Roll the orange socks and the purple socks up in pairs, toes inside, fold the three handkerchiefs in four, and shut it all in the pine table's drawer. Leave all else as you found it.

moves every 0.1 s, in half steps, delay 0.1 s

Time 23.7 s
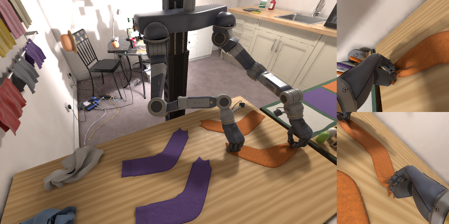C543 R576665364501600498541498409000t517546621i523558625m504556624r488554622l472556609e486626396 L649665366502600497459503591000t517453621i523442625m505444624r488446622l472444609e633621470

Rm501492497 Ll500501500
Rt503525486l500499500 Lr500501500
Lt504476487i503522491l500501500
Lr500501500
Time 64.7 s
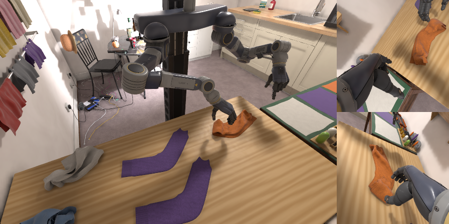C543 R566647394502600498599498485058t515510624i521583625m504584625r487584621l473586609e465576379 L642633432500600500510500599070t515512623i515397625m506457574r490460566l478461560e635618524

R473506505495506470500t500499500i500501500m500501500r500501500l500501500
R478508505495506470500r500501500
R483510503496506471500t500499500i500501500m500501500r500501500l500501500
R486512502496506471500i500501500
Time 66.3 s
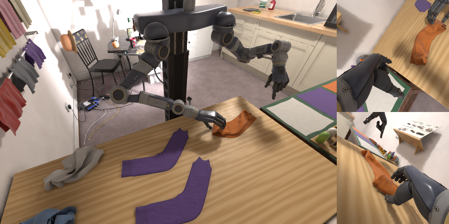C543 R562660395553584487581445481054t515513624i521582625m504583625r487583621l473585609e437619414 L641633432500600500510500599070t515512623i515397625m506457574r490460566l478461560e635618524

R503504499t500507499i500496500r500494500l500494500
R504502502t500508499i500494500m500495500r500493500l500494500
R504502502t501507499i500494499m500495499r500493500l500493500
Rt501507499i500494499m500495499r500495500
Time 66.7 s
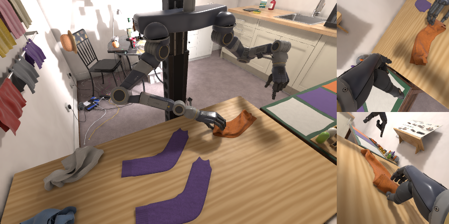C543 R563661394553584487581445480040t515522623i521576625m504579625r487576621l473578609e438620413 L641633432500600500510500599070t515512623i515397625m506457574r490460566l478461560e635618524

R502500501t500506499i500495499m500495499r500496500l500496500
R502502501t500505499i500496500m500496500r500496500l500496500
hold
R500502500t500503500i500497500m500497501r500497500l500497500
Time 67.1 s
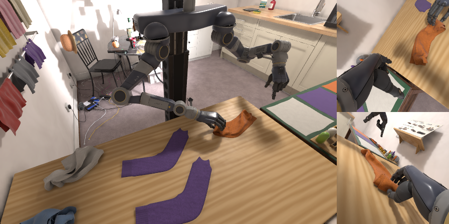C543 R564662394553584487581445480025t516530622i521569624m504572624r487570621l472572609e439621413 L641633432500600500510500599070t515512623i515397625m506457574r490460566l478461560e635618524

Rt500503500i500497500m500497500r500497500l500497500
R502500501t500503500i500497500r500497500l500497500
R502500501t500503500i500497500m500497500r500497500l500497500
Rt500503500i500497500m500497500r500497500l500497500
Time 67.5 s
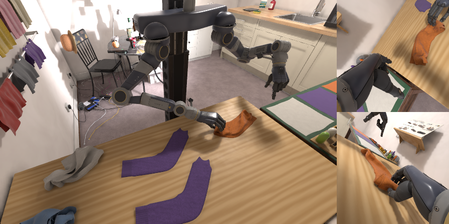C543 R564662394553584487581445480019t516534622i521566624m504569624r487567621l472568609e439621413 L641633432500600500510500599070t515512623i515397625m506457574r490460566l478461560e635618524

R500500500t500503500i500497500m500497500r500497500l500497500
Rt500504499i500497499m500497499r500497500l500497500
Ri500496499m500497500r500497500l500497500
Rt500503499
Rr500498500
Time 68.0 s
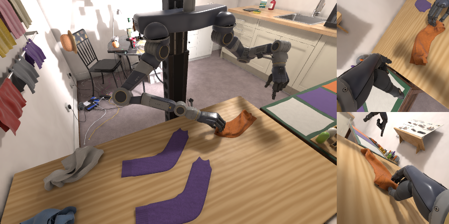C543 R565662394553584487581445480011t516537622i521562624m504564624r487562622l472563609e440621413 L641633432500600500510500599070t515512623i515397625m506457574r490460566l478461560e635618524

Rt500503500m500498500l500499500
Ri499497500
Rr500499500l500499500
Rt500504499i500496500m500498500r500498500l500498500
Rt500505499i500495499r500497500
Rm500497500l500498500
Rt501506498r500498500l500498500
Ri500495498r500498500
Rm501498499l501498500
Ri500495499
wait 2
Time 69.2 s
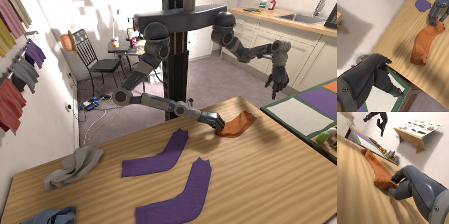C543 R565662394553584487581445480007t516538623i521560625m504561625r487557622l473558609e440622413 L641633432500600500510500599070t515512623i515397625m506457574r490460566l478461560e635618524

hold
R484496496500500504500
R471494490501500507500
R470492489503500508500
R471492490502500510500t500506498
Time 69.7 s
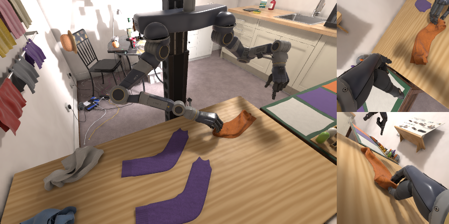C543 R561662393550586488583448480007t516538623i521560625m505560625r487557622l473558609e438618411 L641633432500600500510500599070t515512623i515397625m506457574r490460566l478461560e635618524

R477490493502500510500
R483490494503500508500
R488490496503500508500
R492490498502500510500r500499500
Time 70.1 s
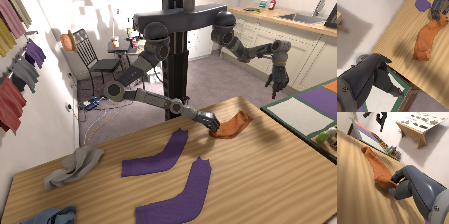C543 R556660391544589489587455479007t516538623i521560625m505560625r487557622l473558609e435609407 L641633432500600500510500599070t515512623i515397625m506457574r490460566l478461560e635618524

R496490498504498520500
R503488499505494530500
R509486500506494532500
R511486501506494532500e576386424
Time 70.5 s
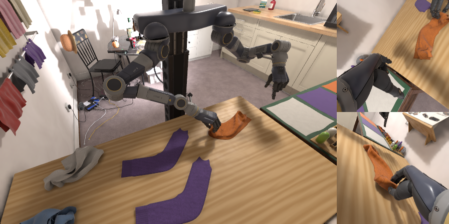C543 R555658391529596494594471480007t516538623i521560625m505560625r487556622l473558609e440597396 L641632432500600500510500600070t515512623i515397625m506457574r490460566l478461560e635618524

R511486501505494531500e590378435
R511486501504494533500e604374453
R513488502505494534500e608378471
R513488500506494532500e608392489
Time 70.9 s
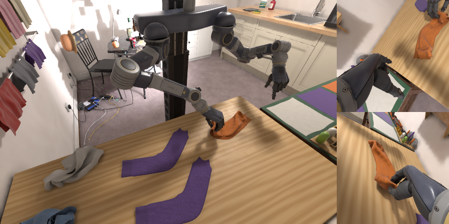C543 R557656391504600499599496484007t516538623i521559625m505560624r487556622l473558609e459571382 L641633432500600500510500600070t515512623i515397625m506457574r490460566l478461560e636618524

R516490499505494531500e589430497
R517492502502494532500e569478496
R516494504504492533500e563502495
R517496502504492533500
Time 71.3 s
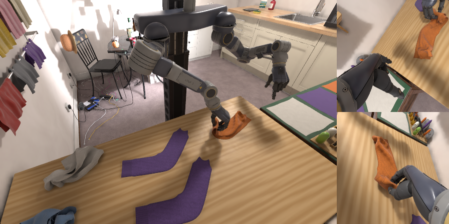C543 R560654390479598501597521489007t516538623i521559625m505560624r487556622l473558609e478556380 L642633432500600500510500599070t515512623i515397625m506457574r490460566l478461560e635618524

R519498503502492532500
R521498504502492532500
R521498504504492533500m500498500
R521500504504492533500
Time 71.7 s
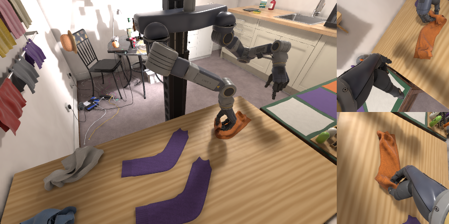C543 R564653391456590501590544496007t516538623i521559625m505560624r487556622l473558609e493558379 L642633432500600500510500599070t515512623i515397625m506457574r490460566l478461560e635618524

R520502501500492531500t500507498e581514518
R520504501497494532500i499495498
R520506501497494532500
R519508503499494533500r500499500l500499500
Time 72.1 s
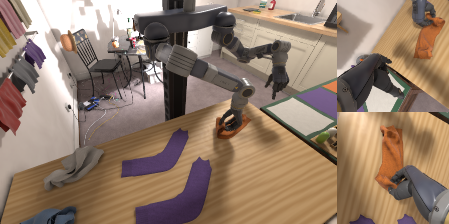C543 R568653391435576499576565500006t515538623i521559625m505559625r487556622l473558609e510561383 L642633432500600500510500600070t515512623i515397625m506457574r490460566l478461560e635618524

R517512502499494533500
R517514502497494532500
R519514503497494532500
R517512502498494530500
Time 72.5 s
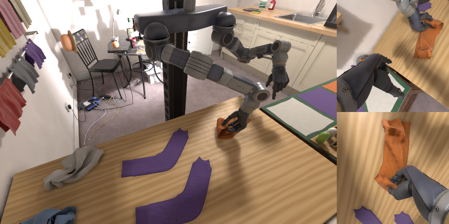C543 R572655391418557496557582503006t515538623i520559624m504559625r487555622l473557609e527570390 L642633432500600500510500599070t515512623i515397625m506457574r490460566l478461560e636618524

R513510502497496519500
R511510501
hold
hold
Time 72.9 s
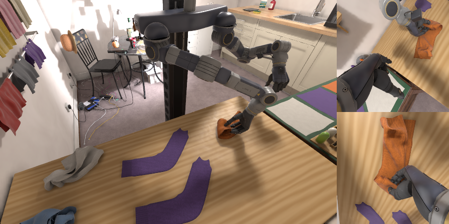C543 R575657391412547493547588504006t515538623i520558624m504559625r487555622l473557609e538578399 L642633432500600500510500600070t515512623i515397625m506457574r490460566l478461560e636618524

hold
hold
R500500504501490498500
R501500507502482496500
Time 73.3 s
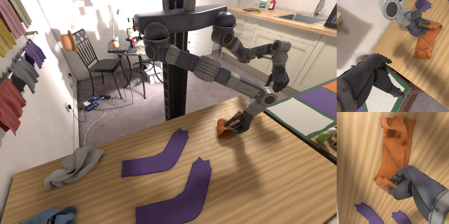C543 R575657391412547493547588504006t515538623i520558624m504559625r487555622l473557609e538578399 L642633432500600500510500599070t515512623i515397625m506457574r490460566l478461560e636618524

R500500509502480496500
R498500508499478497500
R500500509499478497500
R500500509502480496500
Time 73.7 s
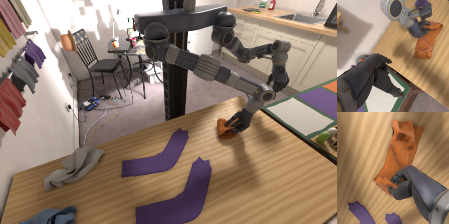C543 R576658392415549478547587512006t515538623i520558624m504559625r487555622l473557609e538577399 L641633432500600500510500599070t515512623i515397625m506457574r490460566l478461560e636618524

hold
Ri500496499
R497498501500500500500t500504499i500497500r500502500l500502500
Rt500496500i501503500m500503500r500507500l500507500
R497496501t500491501i501505500m500505500r500508499l499509500
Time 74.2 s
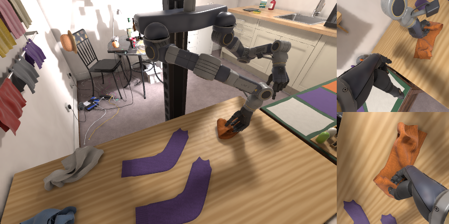C543 R576658392418550473547587516006t515538623i520559625m504559625r487555622l473557609e538576398 L642633432500600500510500599070t515512623i515397625m506457574r490460566l478461560e636618524

R497496501r500507500l500507500
R497496501t500489501i500508500m500507500r500508500l500508500
R499494502t500494501i500505501m500504501
R501494503501500494500t500495500i500505500m500505500r500506500l500506500
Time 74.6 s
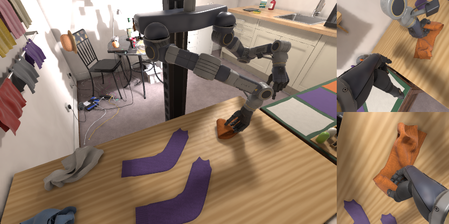C543 R576658392418550473547587516021t515529624i521565625m504565625r487565622l472567609e538575398 L642633432500600500510500599070t515512623i515397625m506457574r490460566l478461560e636618524

R504492504504500488500t500497500i500503500m500504500r500504500l500504500
R507490504504500487500i500503500r500503500l500503500
R511492505504500487500t500497500i500503500m500503500r500503500l500503500
R513492506504500487500
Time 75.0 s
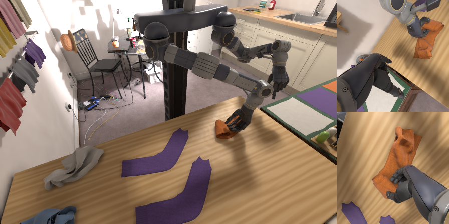C543 R578656393421556474553583518032t515523624i521570625m504571625r487571622l472573609e535573396 L642633432500600500510500599070t515512623i515397625m506457574r490460566l478461560e636618524

R513490506504500487500t500497500i500503500m500503500r500503500l500503500
R509488504504500487500
R504488504504500487500t500496500i500504500m500504500r500504500l500504500
R499486502508500479500
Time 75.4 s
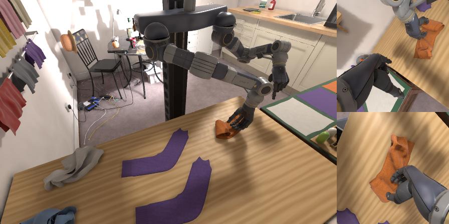C543 R581655394427564476561577520038t515520624i521574625m504574625r487574622l472576609e532571394 L642633432500600500510500599070t515512623i515397625m506457574r490460566l478461560e636618524

R496482500509500473500t500496500i500504500m500503500r500504500l500504500
R492480498511500470500t500496500i500503500m500503500r500503500l500503500
R490480497511500470500t500496500i500503500m500504500r500503500l500503500
R488476496511500470500t500496500i500504500m500504500r500504500l500504500e433484469
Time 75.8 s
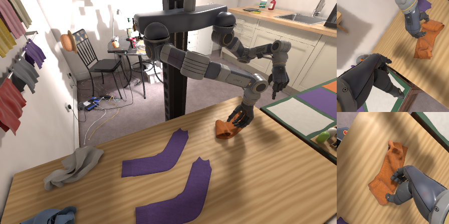C543 R581652394441578480574562525046t515516624i521578625m504578625r487579622l472581610e521568387 L641633432500600500510500599070t515512623i515397625m506457574r490460566l478461560e636618524

R487476498511500470500t500497500m500503500e431486472
R486474497511500470500t500495500i500505500m500504500r500504500l500504500e426494474
R484474496510502471500e430500479
R488484496506502483500
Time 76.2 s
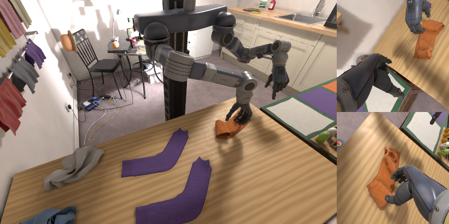C543 R580647394463592487587539529057t515511624i521583625m504583625r487583622l472586610e502565380 L642633432500600500510500599070t515512623i515397625m506457574r490460566l478461560e635618524

Rt500499500
R499500502
hold
R495500502501500498500
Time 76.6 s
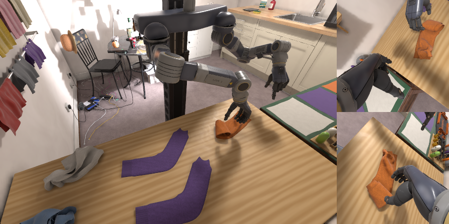C543 R579645393468594489589534529060t515509624i521584625m504584625r487584622l472587610e500565379 L641633432500600500510500599070t515512623i515397625m506457574r490460566l478461560e635618524

R479500498502504487500
R463498493503508477500r500501500
R457498492505512471500
R459500493506512470500e412516497
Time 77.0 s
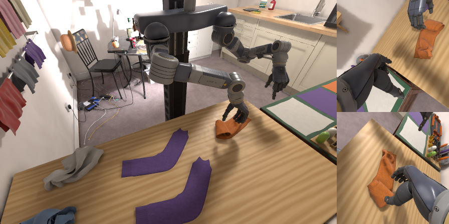C543 R576646393476597491593526527060t515509624i521584625m504584625r487584622l472587610e491566378 L642633432500600500510500599070t515512623i515397625m506457574r490460566l478461560e635618524

R462502495505510471500e414516502
R466504497505510471500m500501500l500501500e420524507
R470506496505512471500
R470506496505512471500
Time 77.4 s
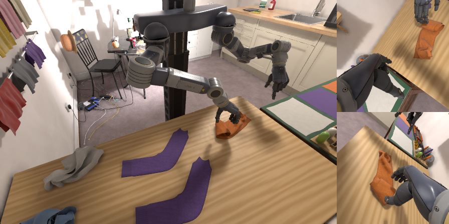C543 R569646392498600496598503520060t515509624i521584625m504584625r487585622l472587610e472569378 L641633432500600500510500600070t515512623i515397625m506457574r490460566l478461560e636619524

R472508497505510471500
R477508497505510471500
R481508497505512471500
R485510499505512471500
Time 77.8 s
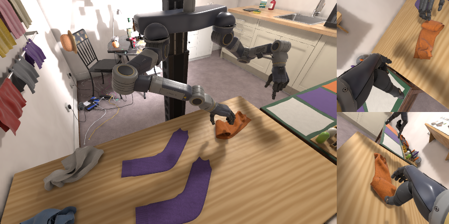C543 R564648391520598499597481511061t515509624i521584625m504585625r487585622l472588610e455579383 L641632432500600500510500599070t515512623i515397625m506457574r490460566l478461560e636619524

R488512501505510471500
R490512502504510473500
R494514499502506479500
R498518499501502485500
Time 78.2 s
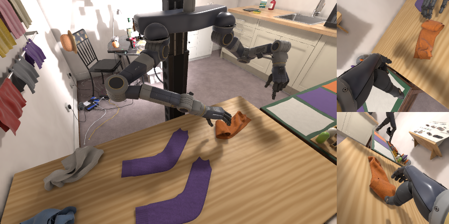C543 R562650391540592500592460502061t515509624i521584625m504585625r487585622l472588610e443596393 L641633432500600500510500599070t515512623i515397625m506457574r490460566l478461560e636619524

R502524501500500487500
R504530502499500488500
R504534502501500489500
R506534501501500489500t500501500i500499500r500499500l501498500
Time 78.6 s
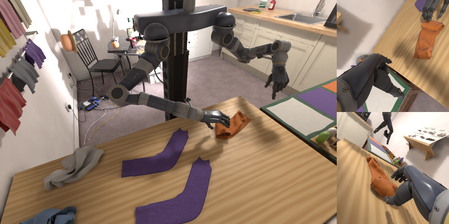C543 R563655391550587500587450501061t515509624i521584625m504585625r487585622l472588610e440614405 L641633432500600500510500599070t515512623i515397625m506457574r490460566l478461560e636619524

R508522502499500493500t501506500i499497500m500499500
R505510503t500504500i500496500m500497500r500497500
R504504502t500504500i500498500m500499500l500498500
R504504502t500507500i500496500m500497500r500495500l500496500
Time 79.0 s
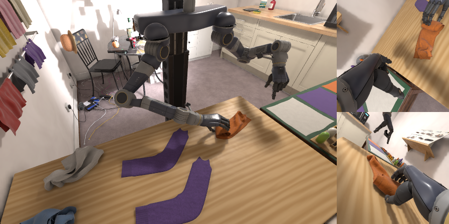C543 R565660391555584500584445500055t515513624i521582625m504584625r487584622l473586610e443624412 L641633432500600500510500599070t515512623i515397625m506457574r490460566l478461560e636619524

R504502500t500500501i500499500m499500500r500495500l500495500e505496494
R504502500t500504500i500497500m500498500r500494500l500495500e505496494
R504504502t500508499i500495500m500496500r500495500l500495500e506500496
R504506502t501511498i500493499
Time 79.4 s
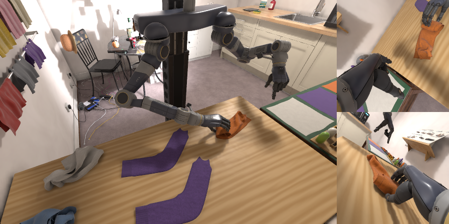C543 R566661391554584500584446501049t515516625i521579625m504582625r487578622l473580610e444624411 L641632432500600500510500599070t515512623i515397625m506457574r490460566l478461560e636618524

R504502502t501510498i500493499m500495499r500497500l500497500
R504500502t501507499i500494500m500495500r500496500l500496500
R504502502t500505500i500495500m500495500r500496500l500496500
Rt500504500i500496500m500496500r500496500l500496500
